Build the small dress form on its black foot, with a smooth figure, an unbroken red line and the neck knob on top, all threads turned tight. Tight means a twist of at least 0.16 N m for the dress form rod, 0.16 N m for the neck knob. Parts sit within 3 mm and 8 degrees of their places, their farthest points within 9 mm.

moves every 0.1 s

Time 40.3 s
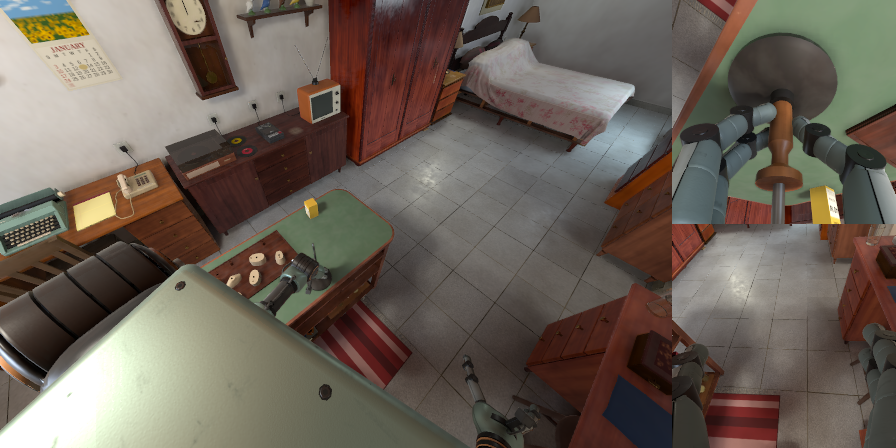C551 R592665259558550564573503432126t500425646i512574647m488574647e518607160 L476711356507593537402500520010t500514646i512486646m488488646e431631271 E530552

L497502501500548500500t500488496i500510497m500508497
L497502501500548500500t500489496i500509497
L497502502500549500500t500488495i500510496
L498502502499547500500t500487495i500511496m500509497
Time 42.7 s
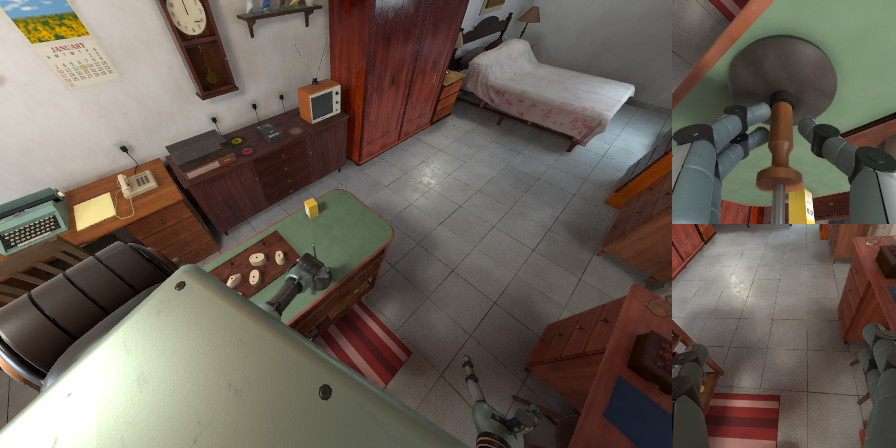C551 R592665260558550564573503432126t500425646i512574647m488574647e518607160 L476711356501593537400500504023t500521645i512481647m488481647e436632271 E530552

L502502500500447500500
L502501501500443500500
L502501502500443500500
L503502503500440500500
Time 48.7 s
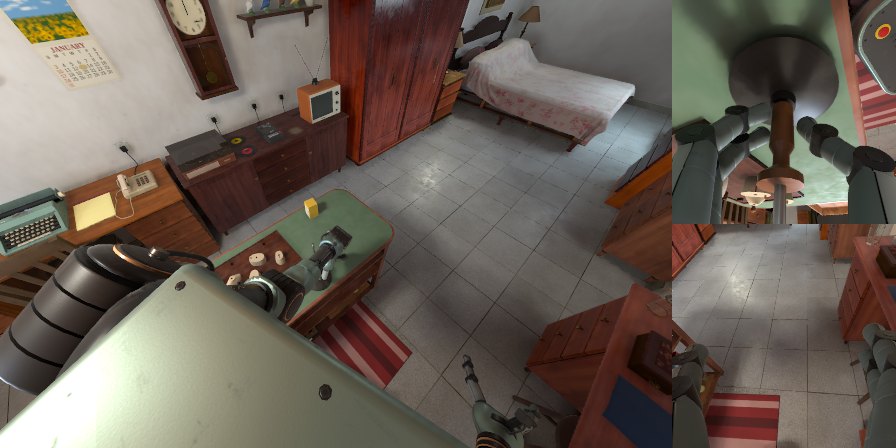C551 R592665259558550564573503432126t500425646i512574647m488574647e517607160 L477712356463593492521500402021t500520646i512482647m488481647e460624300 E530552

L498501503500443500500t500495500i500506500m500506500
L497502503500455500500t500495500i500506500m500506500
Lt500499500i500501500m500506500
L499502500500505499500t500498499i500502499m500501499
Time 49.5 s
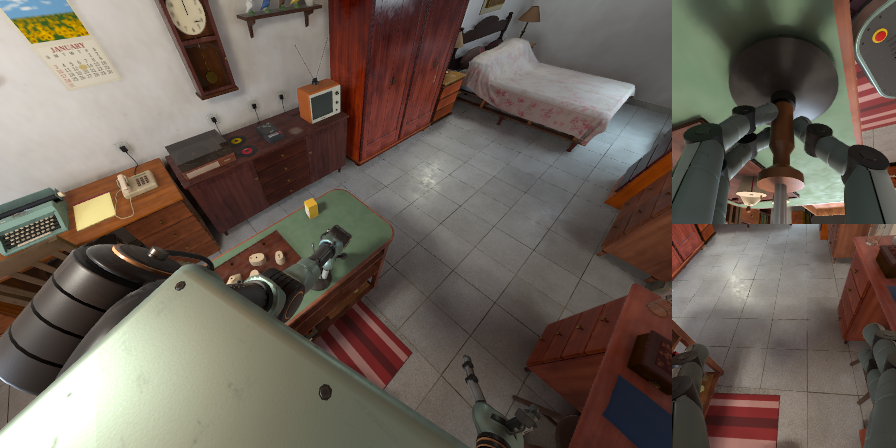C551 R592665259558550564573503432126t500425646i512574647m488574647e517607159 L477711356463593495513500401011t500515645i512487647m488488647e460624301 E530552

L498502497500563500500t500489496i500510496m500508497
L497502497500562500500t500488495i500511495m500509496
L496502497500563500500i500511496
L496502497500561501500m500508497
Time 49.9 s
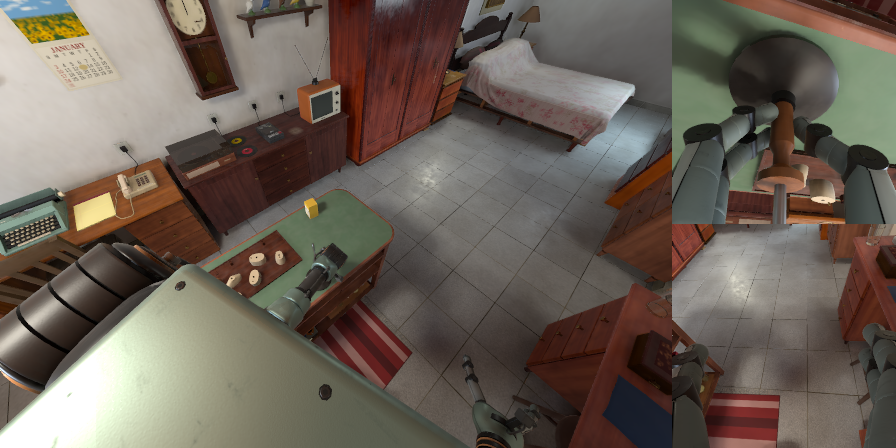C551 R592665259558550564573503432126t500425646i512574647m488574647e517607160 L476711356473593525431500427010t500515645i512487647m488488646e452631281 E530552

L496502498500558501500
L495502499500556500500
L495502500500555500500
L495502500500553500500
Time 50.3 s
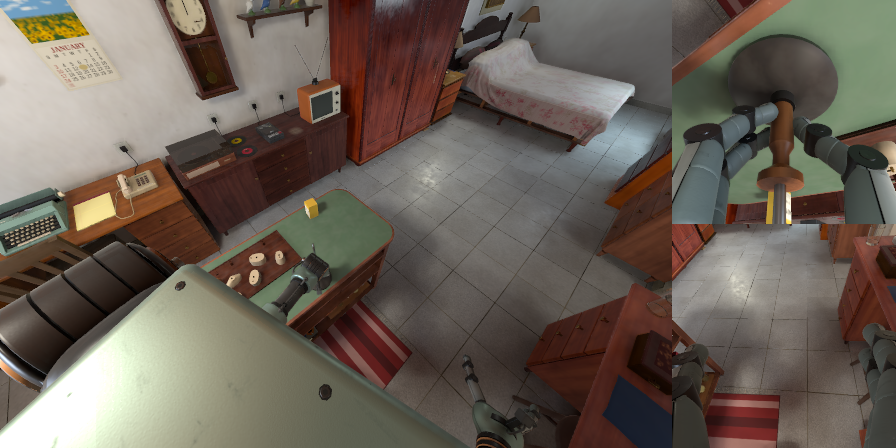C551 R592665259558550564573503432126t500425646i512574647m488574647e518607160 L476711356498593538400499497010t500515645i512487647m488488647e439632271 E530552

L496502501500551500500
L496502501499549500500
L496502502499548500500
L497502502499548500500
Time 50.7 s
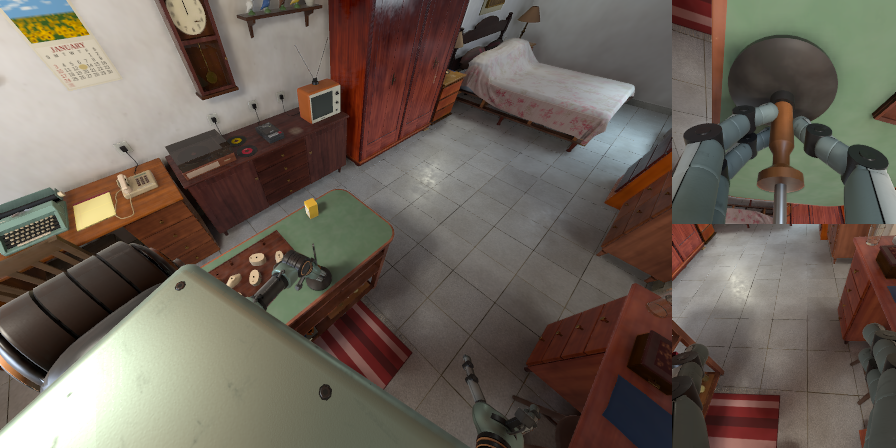C551 R592665259558550564573503432126t500425646i512574647m488574647e518607160 L476712356522593530421499562010t500515645i512487647m488488647e427630273 E530552

L497502502500549499500
L497502503500548499500
L498502503499545500500t500489496i500510496
L498502502499538500500t500488495i500511495m500509496
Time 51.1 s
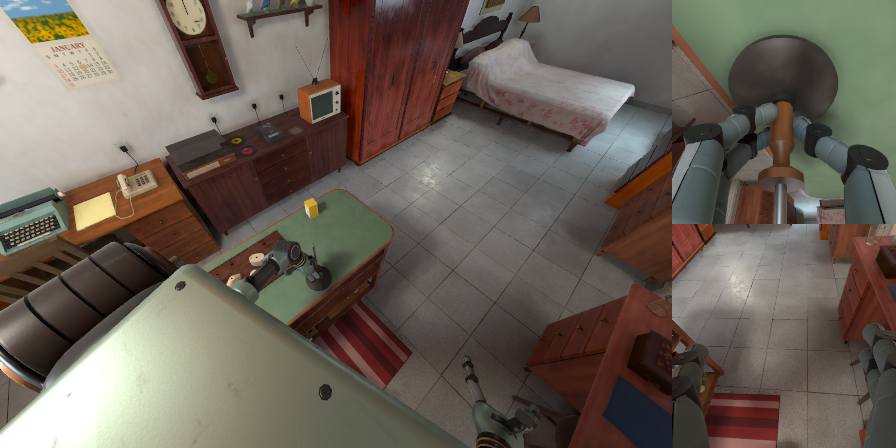C551 R592665259558550564573503432126t500425646i512574647m488574647e518607160 L476712357536593510474499597010t500515645i512487647m488488647e423628284 E530552

L498502502500529500500t500490496i500510496m500508497
L498502501500515500500t500492497i500508497m500506498
hold
Lt500491497
Lt500490496m500507497
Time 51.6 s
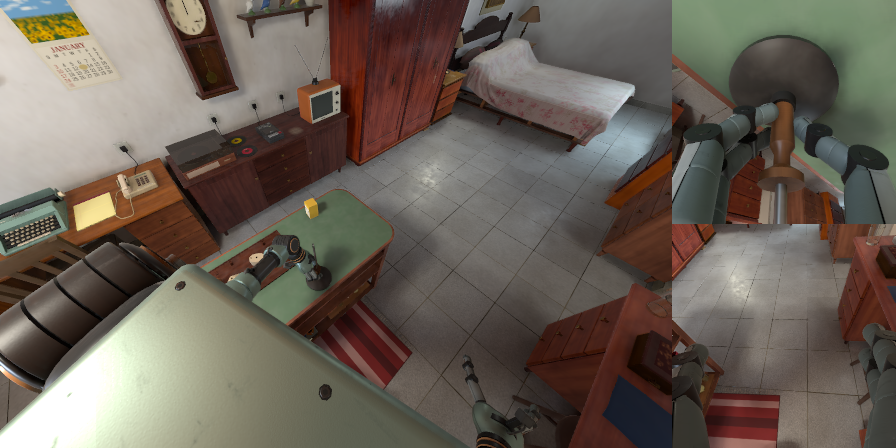C551 R592665259558550564573503432126t500425646i512574647m488574647e518607160 L476712357537593503493499600010t500515646i512487647m488488647e424627289 E530552

L498502501500501500500t500494498i500505498m500504498
L499502501500502500500t500499500i500501500m500501500
L498502500500497500500t500501500i500499500m500499500
L498502499500484499500t500503500i500498500m500497500
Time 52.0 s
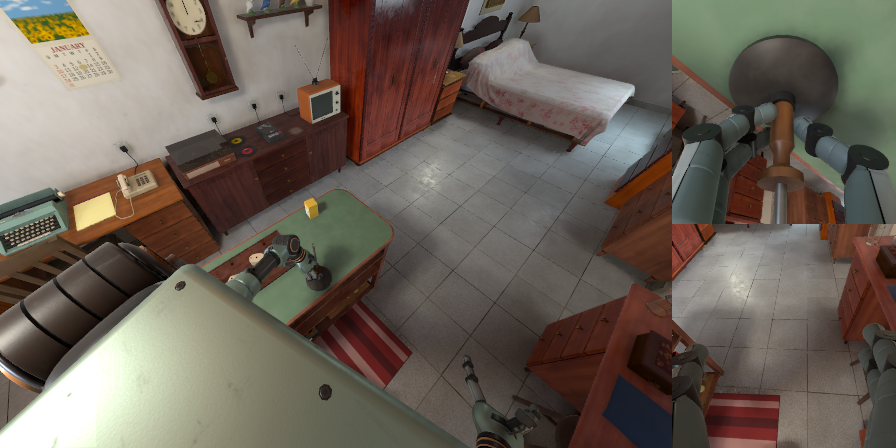C551 R592665259558550564573503432126t500425646i512574647m488574647e518607160 L476712357537593503495499600012t500516646i512486647m488487647e424627289 E530552

L499502499500471499500t500504500i500496500m500496500
L499502498500461500500t500505500i500494500m500494500
L500502497500454500500t500503500i500495500m500494500
L501502497500452500500m500497500
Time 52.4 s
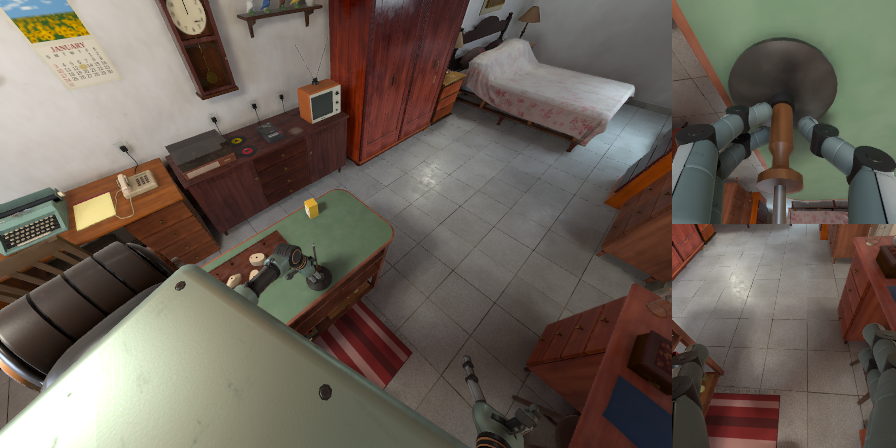C551 R592665259558550564573503432126t500425646i512574647m488574647e518607160 L475712356531593521445499583023t500521646i512481647m488481647e423629279 E530552

L502502498500452500500i500499500
L502502499500452500500
L501502500500451499500
L501501500500450499500
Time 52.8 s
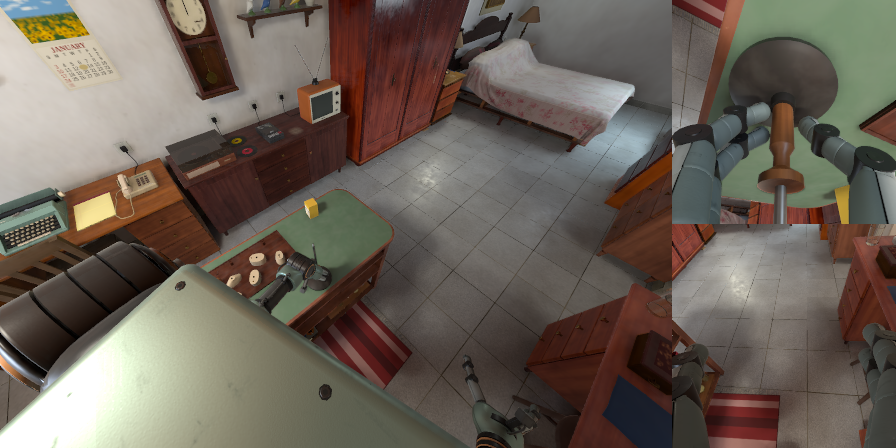C551 R592665260558550564573503432126t500425646i512574647m488574647e518607160 L476712356511593536404500529024t500521646i512480647m488480647e431631271 E530552

L502502500500449500500
L502502500500448501500
L503501501500445500500
L502501501500443500500
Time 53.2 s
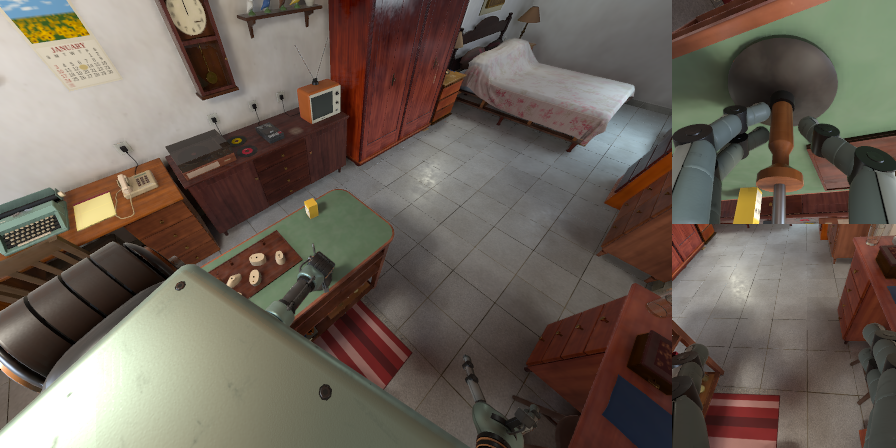C551 R592665260558550564573503432126t500425646i512574647m488574647e518607160 L476712356484593533410500457024t500521646i512480647m488480647e445632273 E530552

L502502502500440500500
L502502503500439500500
L502502503500438500500
L500501504500438500500
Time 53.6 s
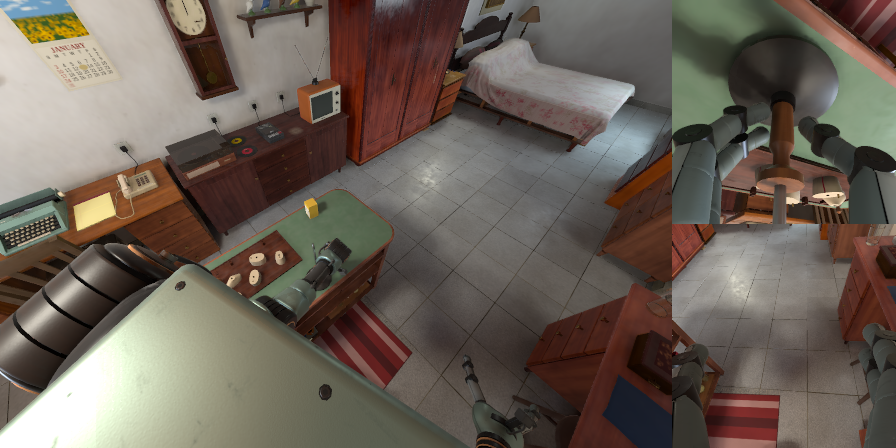C551 R592665259558550564573503432126t500425646i512574647m488574647e517607160 L477712356464593510473500404024t500521646i512480647m488480647e457629289 E530552

L499501504500437500500t500494500i500506500m500506500
L499501504500438500500
L499502503500443500500t500494500i500506500m500506500
L498502503500453500500t500497499i500503499m500503499
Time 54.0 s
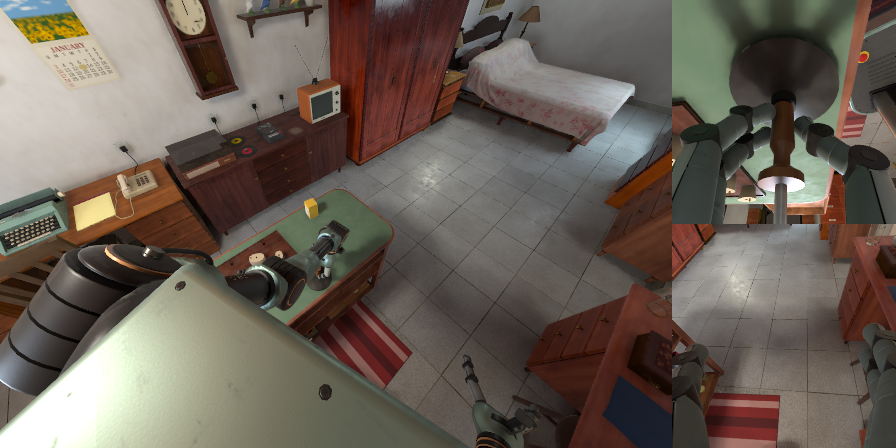C551 R592665259558550564573503432126t500425646i512574647m488574647e517607159 L477712356469593479556500417014t500517646i512485647m488485647e461620309 E530552

L498502502500472500500t500494497i500504498m500504498
L499502500500500499500t500491495i500506497m500506497
L500502499500526499500t500491496
L500502498500547500500t500492497i500505498m500504499
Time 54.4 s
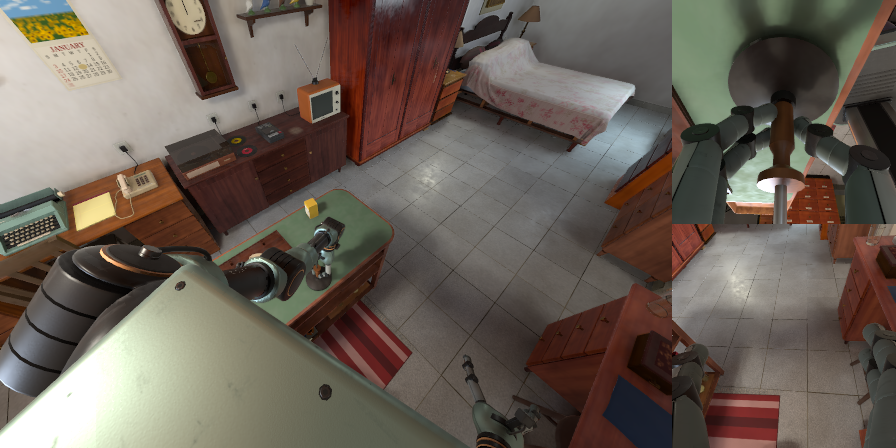C551 R592665259558550564573503432126t500425646i512574647m488574647e518607159 L477712356471593476562499422011t500515645i512486646m488488646e460619310 E530552

L500501497500557500500t500494498i500504499m500502499
L499501497500562500500
L498502497500561500500
L498502497500562500500i500505498m500503499
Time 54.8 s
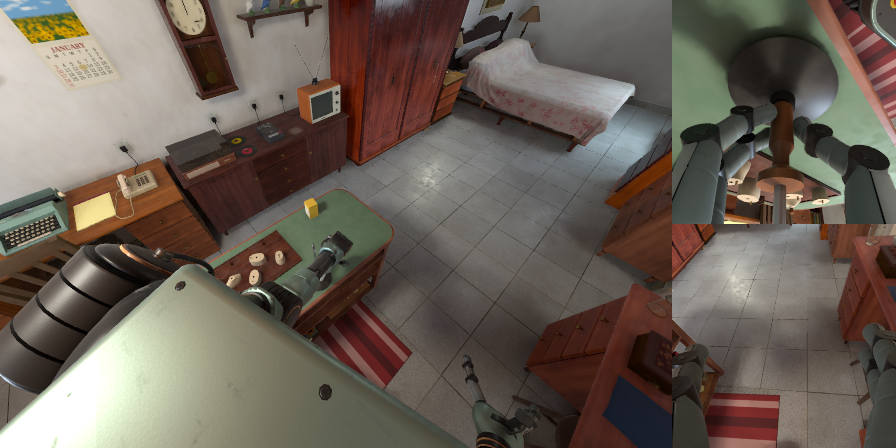C551 R592665259558550564573503432126t500425646i512574647m488574647e517607160 L477712356463593506483500401011t500515645i512486646m488487646e458628291 E530552

L497501497500561500500
L496501498500560500500
L496502499500559500500
L496502499500557500500t500493498i500507498m500505499
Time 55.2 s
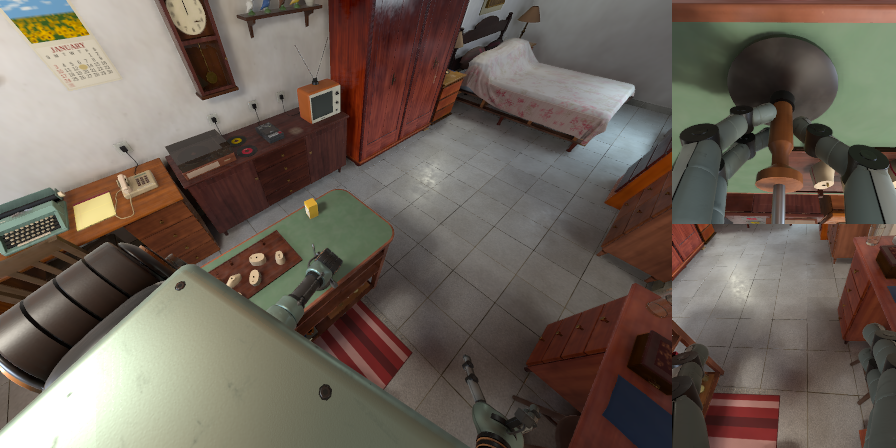C551 R592665259558550564573503432126t500425646i512574647m488574647e518607160 L476712356480593532415500447011t500515645i512486646m488487646e447632274 E530552

L496502500500555500500t500494498i500506498m500504499
L496502500500553500500
L496502501500551500500m500505498
L497502501500550500500m500504498
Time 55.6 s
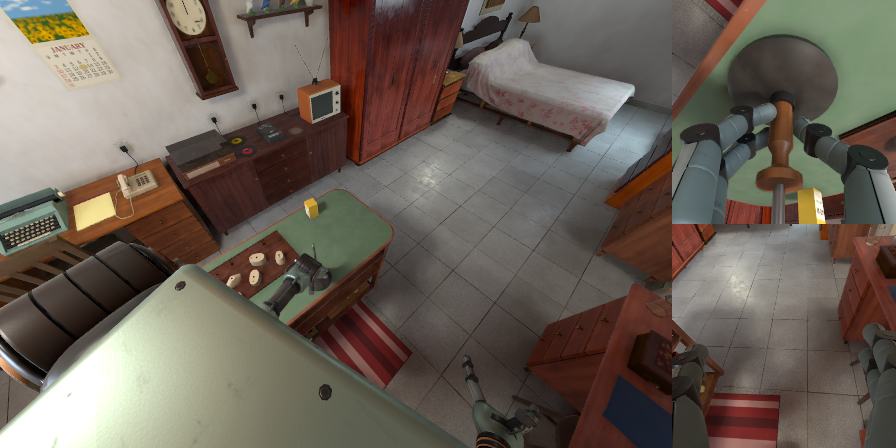C551 R592665259558550564573503432126t500425646i512574647m488574647e518607160 L476712356507593537402500520011t500514645i512486646m488487646e433631271 E530552

L497502501500549500500m500505498
L497502502499549500500t500492497i500508497m500506498
L497502502499549500500
L498502502499548500500
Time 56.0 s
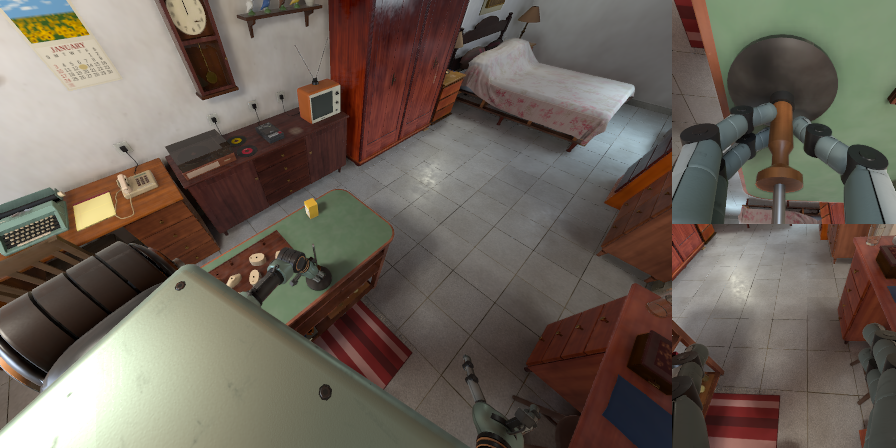C551 R592665259558550564573503432126t500425646i512574647m488574647e518607160 L476712356527593527430499572011t500514645i512486646m488487646e424629278 E530552

L498502502500546500500
L498502502500541500500
L498502501500531500500t500493497i500507498m500505498
L498501501499518500500
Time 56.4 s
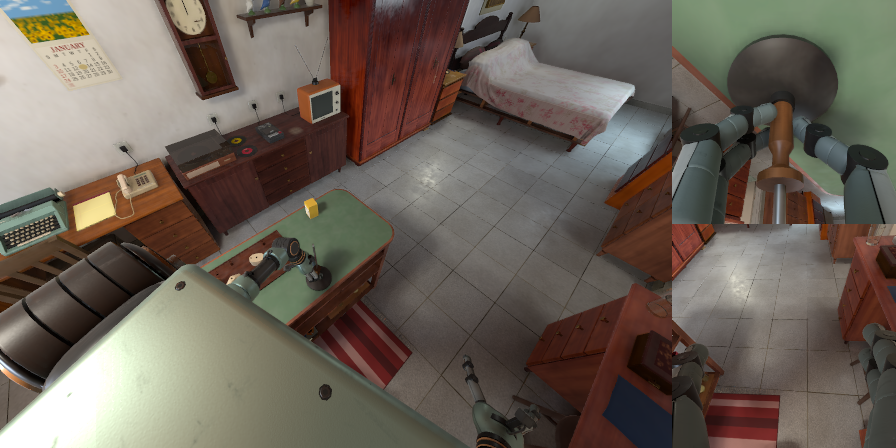C551 R592665259558550564573503432126t500425646i512574647m488574647e518607159 L476712357537593507483499599011t500514645i512486646m488487646e424628287 E530552

hold
hold
L498502500500501500500
Lt500497499i500503499m500502499
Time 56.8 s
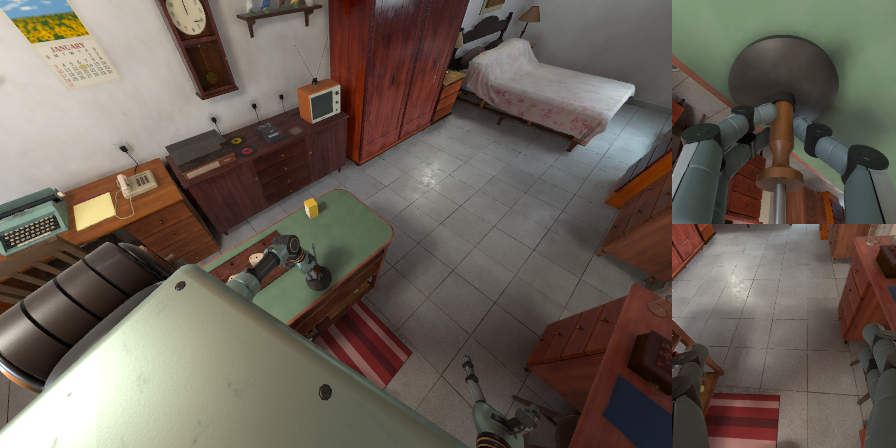C551 R592665259558550564573503432126t500425646i512574647m488574647e518607159 L476712357538593503494500600011t500515645i512486646m488487646e424627289 E530552

L498502499500490500500t500501500i500499500m500499500
L498502499500476500500t500502500i500498500m500498500
L499502498500463500500t500503500i500497500m500497500
L500502497500456500500t500504500i500495500m500496500
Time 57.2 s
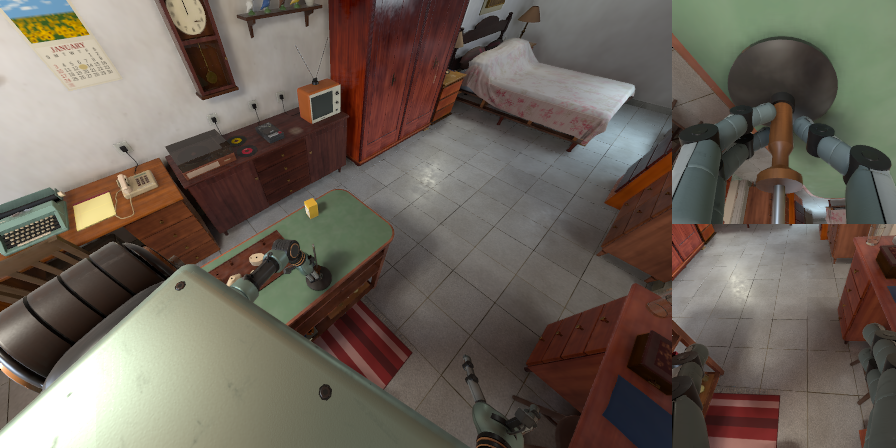C551 R592665259558550564573503432126t500425646i512574647m488574647e518607160 L475712357535593513465500594015t500517646i512485646m488484647e423628283 E530552

L500502497500453500500i500496500
L501501499500453500500
L502501499500452500500m500498500
L502502499500452500500
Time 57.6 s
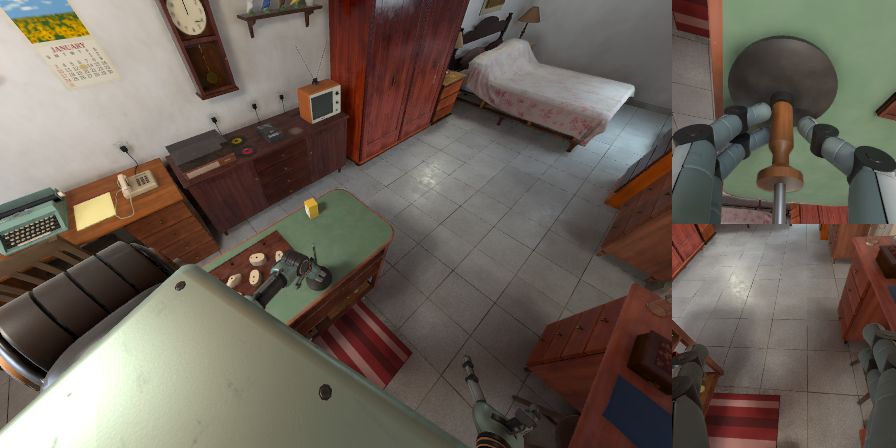C551 R592665259558550564573503432126t500425646i512574647m488574647e518607160 L476712356519593532414499552022t500520646i512481646m488482646e428630274 E530552

L501502499500451500500
L502502500501450500500
L502502500500446500500
L502502501500445500500
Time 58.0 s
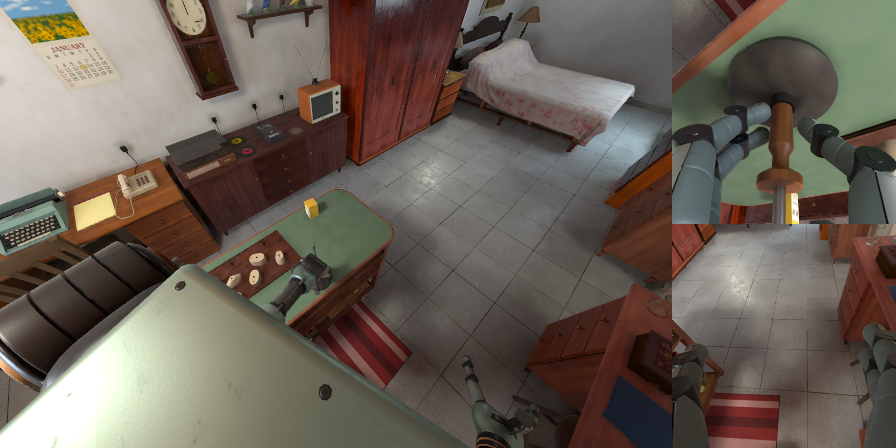C551 R592665260558550564573503432126t500425646i512574647m488574647e518607160 L476712356497593537400500493022t500520646i512481646m488481646e440632271 E530552

L502501502500443500500
L502502502500442500500
L502501502500439500500
L501502502500439500500
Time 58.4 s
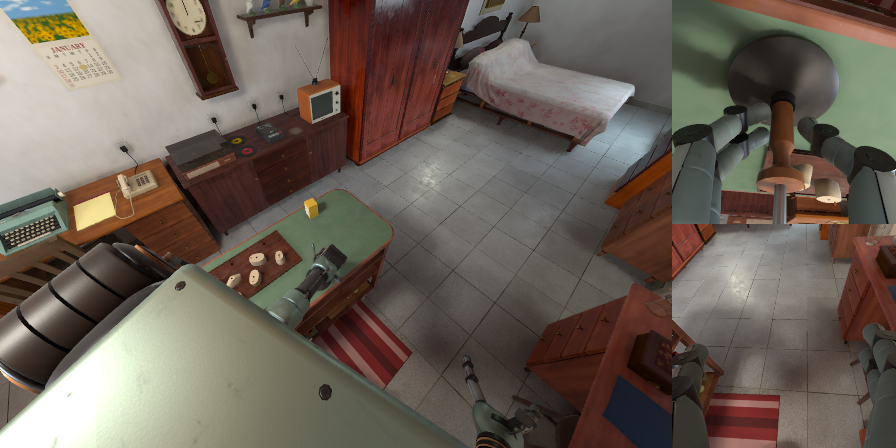C551 R592665259558550564573503432126t500425646i512574647m488574647e517607160 L476712356469593520445499417022t500520646i512481646m488481646e453631282 E530552

L501501503500437500500
L500502504500438500500t500496500i500503500m500503500
L500501504500438500500t500495500i500505500m500505500
L498501504500439500500t500495500
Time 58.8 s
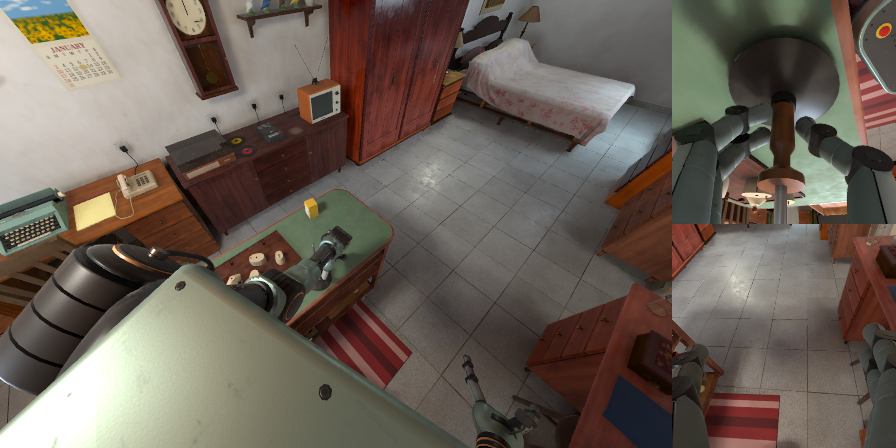C551 R592665259558550564573503432126t500425646i512574647m488574647e517607160 L477712356464593488531500405018t500518646i512483646m488483647e460623303 E530552

L498502503500449500500t500496500i500505500m500505500
L498502503500462500500t500497499i500501500m500501500
L499502501500489499500t500494497i500502499m500502499
L500502500500515499500t500491496i500505498m500504498
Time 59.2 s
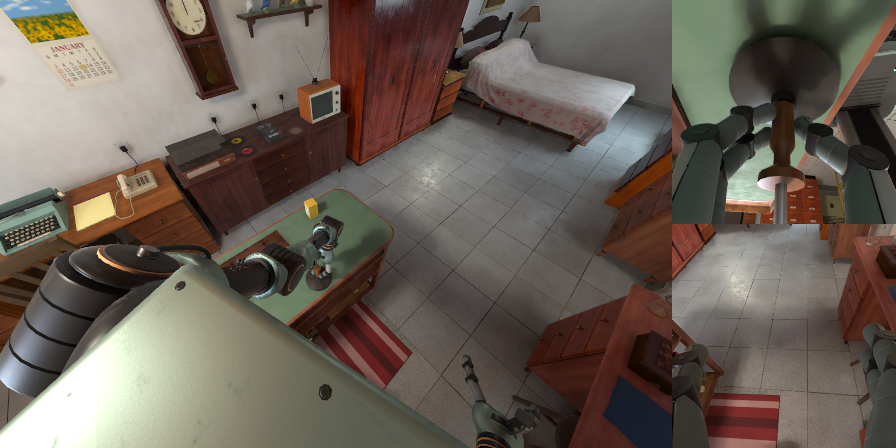C551 R592665259558550564573503432126t500425646i512574647m488574647e518607159 L477712356475593472574500432013t500516646i512486647m488486646e460617313 E530552

L500502498500540500500m500504498
L500502497500555500500t500491496i500507497m500505498
L499502497500561500500t500491497
L499502497500562500500
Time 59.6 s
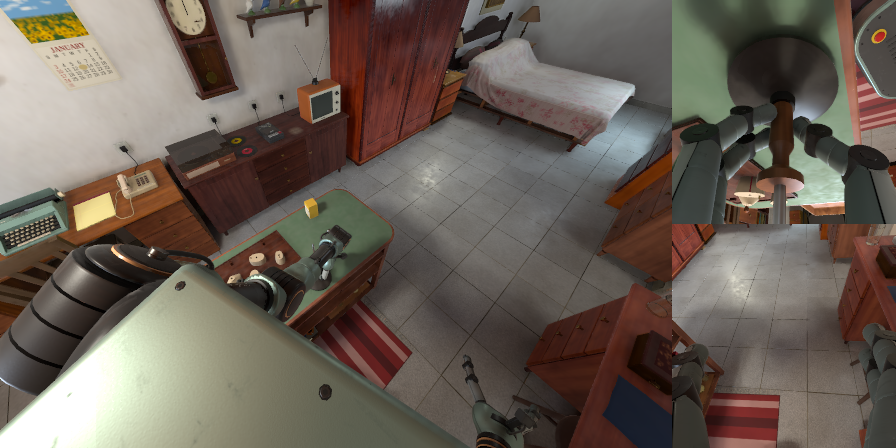C551 R592665259558550564573503432126t500425646i512574647m488574647e517607160 L477712356463593494515499401011t500515645i512486646m488487646e459625299 E530552

L498502497500562500500i500507498
L497502497500561500500
L497502498500560500500
L496502498500559500500
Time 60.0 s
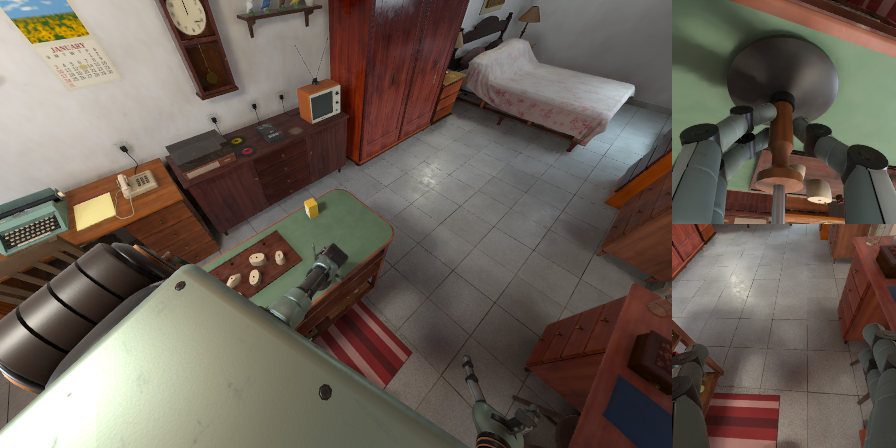C551 R592665260558550564573503432126t500425646i512574647m488574647e517607160 L476712356472593525433500426011t500514645i512486646m488487646e452631279 E530552

L496502499500557500500
L496502500500555500500
L496502500500554500500
L496502500500552500500
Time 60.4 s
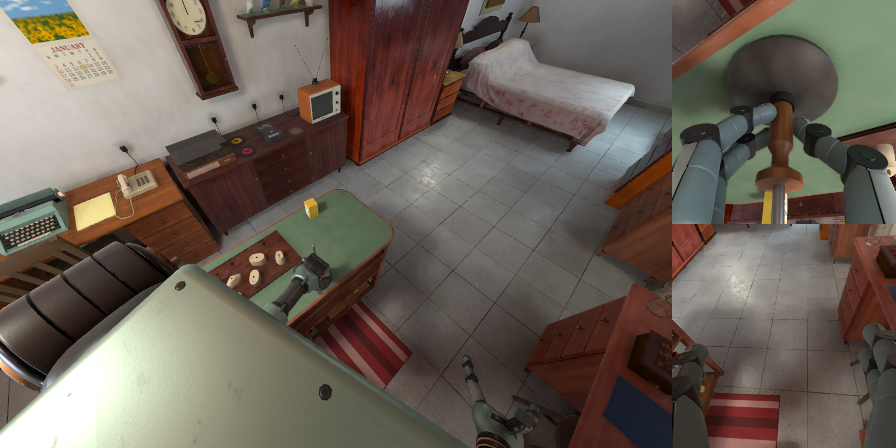C551 R592665260558550564573503432126t500425646i512574647m488574647e518607160 L476712356498593538400500494011t500514645i512486646m488487646e438632271 E530552

L496502501500551500500
L497502501499550500500
L497502501499548500500
L497502502500548500500
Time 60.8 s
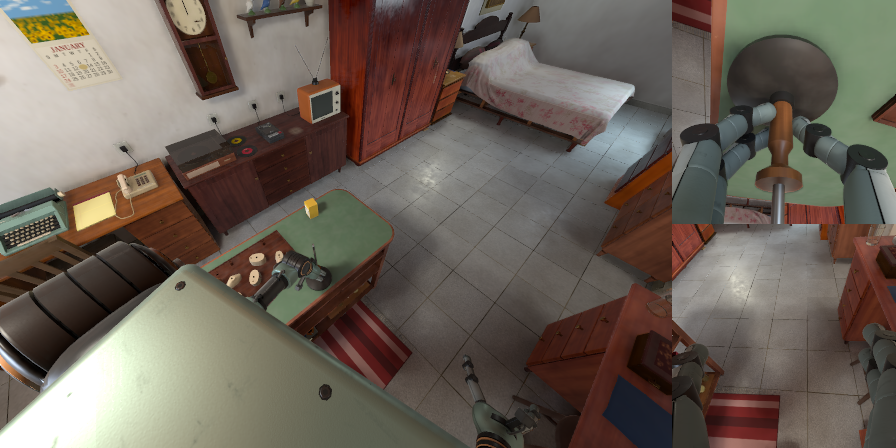C551 R592665259558550564573503432126t500425646i512574647m488574647e518607160 L476712356522593530420500560011t500514645i512485647m488487646e426630274 E530552

L498502502500549500500i500509496
L498502502500548500500
L498502501499544500500
L498502501499537500500
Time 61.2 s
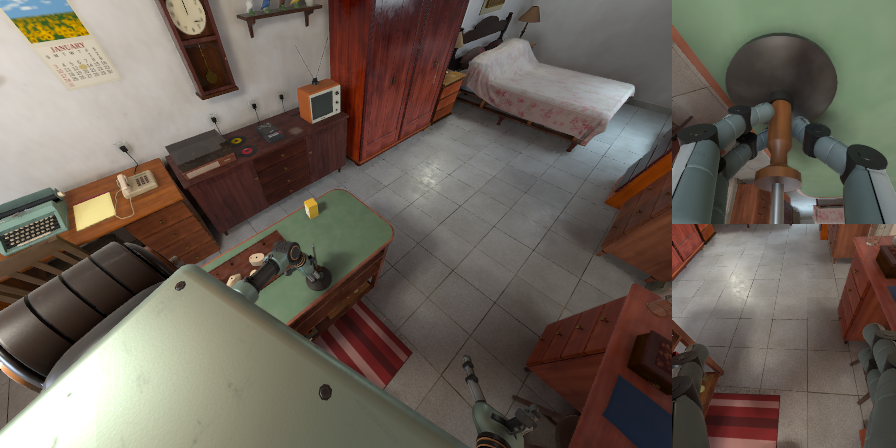C551 R592665259558550564573503432126t500425646i512574647m488574647e518607159 L476712357536593511472499596010t500513645i512484647m488488646e423628285 E530552

L498502500500524500500t500494498i500512496m500503499
hold
Li500514495m500501499
L497502500
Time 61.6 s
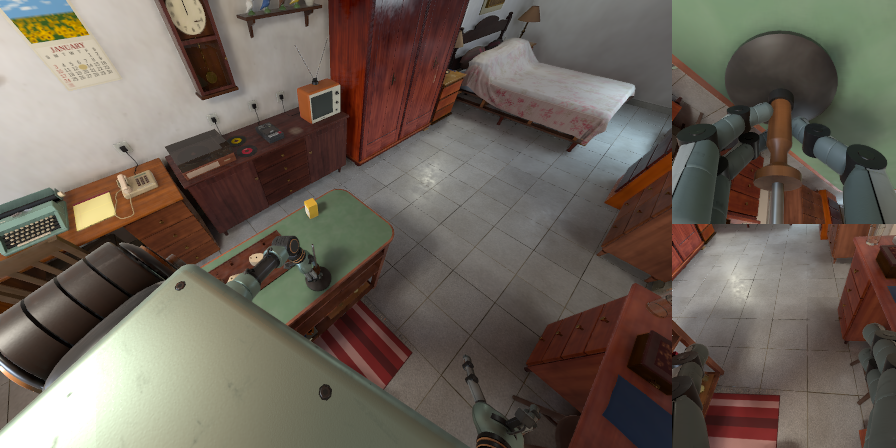C551 R592665259558550564573503432126t500425646i512574647m488574647e518607159 L476712357538592504492499600009t500513645i512483647m488490646e424627289 E530552

L497502500499501501500
Li500512495
L497502500500502501500t500498500i500505499m500501500
L497502500500503500500t500501500i500499500m500499500
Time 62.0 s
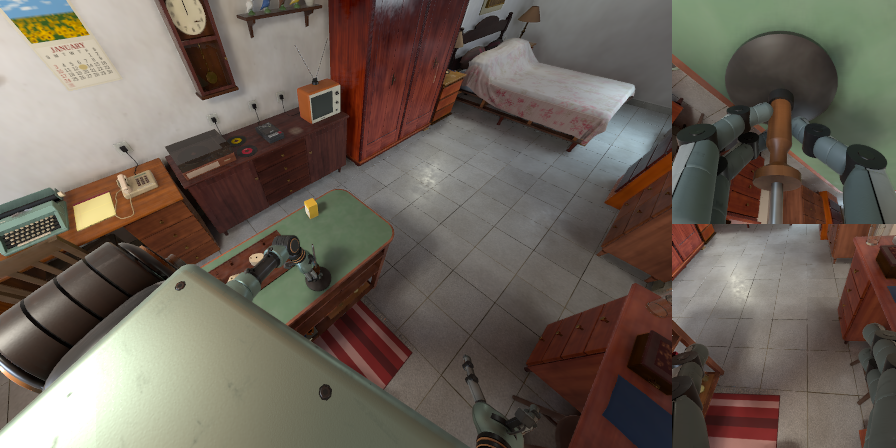C551 R592665259558550564573503432126t500425646i512574647m488574647e518607159 L476712357538593503493499600010t500513645i512483647m488490646e424627289 E530552

L497502499500497500500t500502500i500498500m500498500
L496502497499488500500t500503500i500497500m500496500
L496502496499480501500t500504500i500497500m500495500
L496503497499474501500t500506500m500491500
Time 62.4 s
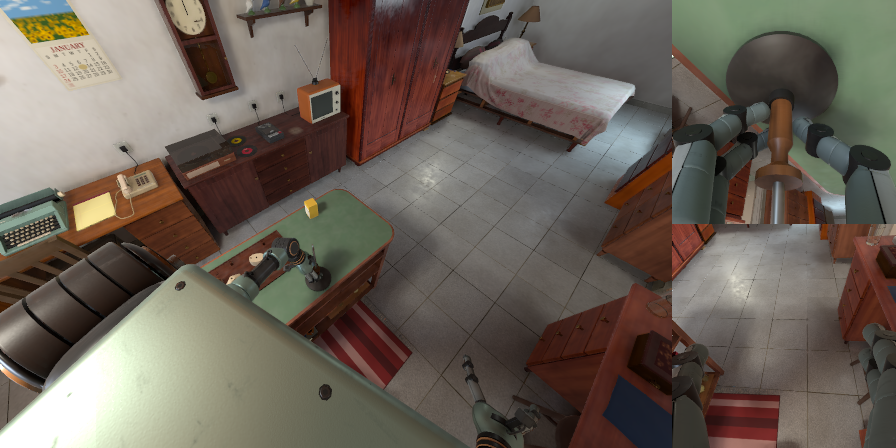C551 R592665259558550564573503432126t500425646i512574647m488574647e518607159 L476712356537593508479499598015t500516645i512479647m488488646e423628286 E530552

L497503496500466500500i500500499m500489500
L498502496500458500500m500490501
L500501497500458500500t500496500i500506499m500497501
L501502499500463500500i500511500m500498501
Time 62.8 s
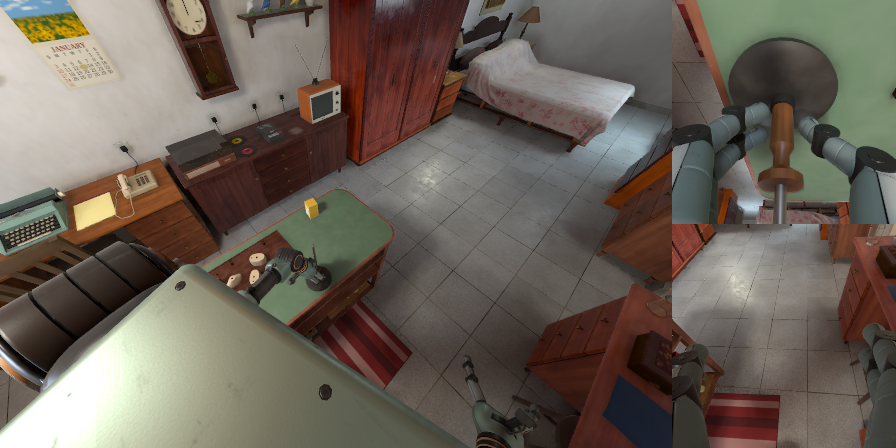C551 R592665259558550564573503432126t500425646i512574647m488574647e518607160 L475712356529593524438499578025t500521645i512479646m488478646e424629277 E530552

L500503500500474500500t500498500i500501500m500501500
L500502501500487500500t500489496i500508497m500511497
L499503501500497500500t500477489i500516493m500521493
L499505501500503500500t500469482i500523489m500527489
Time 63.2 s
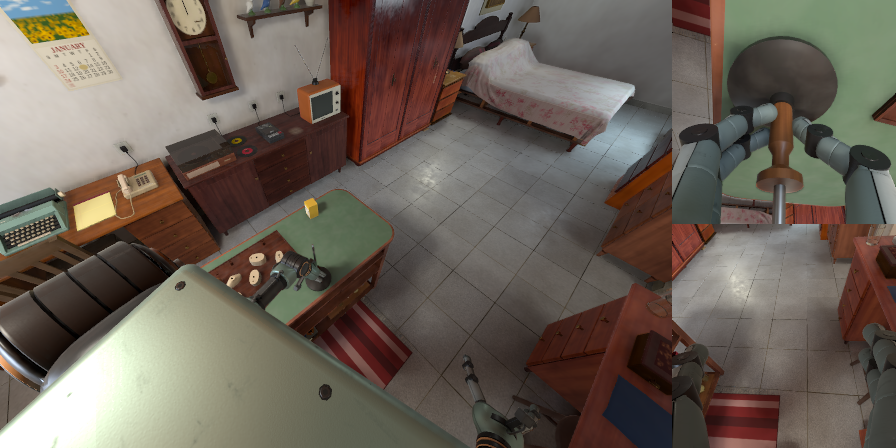C551 R592665259558550564573503432126t500425646i512574647m488574647e518607160 L475712356520593532417499556010t500513644i512487645m488485645e426630273 E530552

L499505500500509500500t500472483i500522489m500521491
L499505501500516500500i500523489
L499505501499523500500
L499505501499528500500t500473484
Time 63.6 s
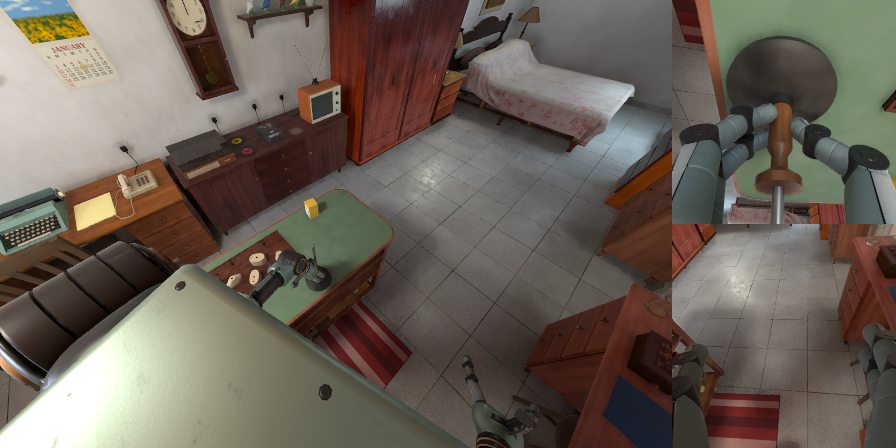C551 R592665260558550564573503432126t500425646i512574647m488574647e518607160 L475712356525593529426499567009t500512643i512486645m488487645e424630277 E530552

L499505501500529500500
L499504500500526500500t500474486i500525488
L498504500500519501500
L498504499500511501500
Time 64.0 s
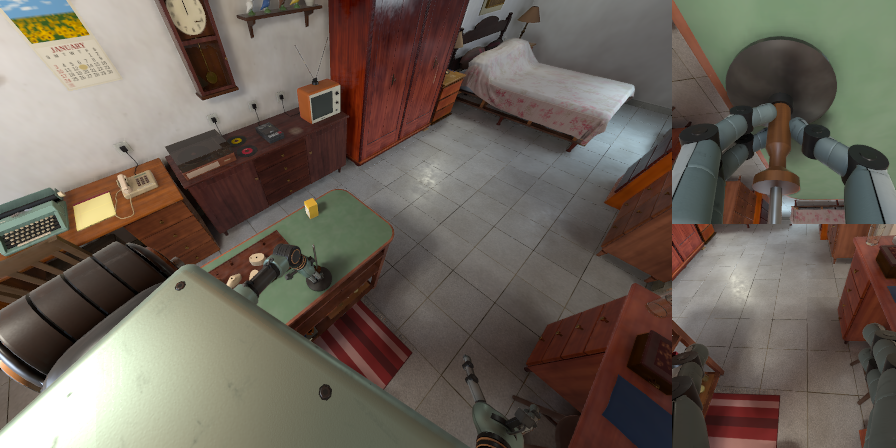C551 R592665259558550564573503432126t500425646i512574647m488574647e518607160 L475712356534593518454500589008t500511643i512486646m488486645e423628282 E530552

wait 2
Lt500479489i500521490m500517492
Lt500492497i500508497m500507498
Lt500501500i500499500m500499500
Lt500502500i500498500m500498500
L497505499t500503500i500497500m500497500
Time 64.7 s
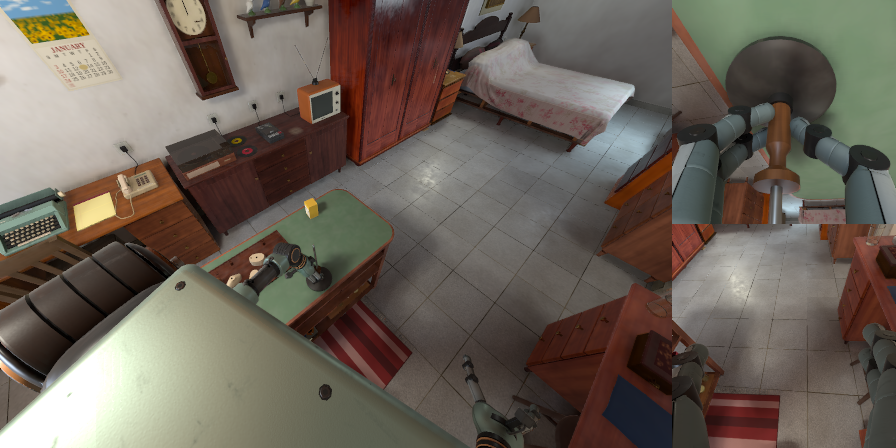C551 R592665260558550564573503432126t500425646i512574647m488574647e518607160 L476712356534593516458499591012t500513643i512484646m488485646e423628282 E530552

L497505499t500504500i500496500m500496500
Lt500514501i500488500m500487500
Li500487501m500484501
Lt500510501i500492500
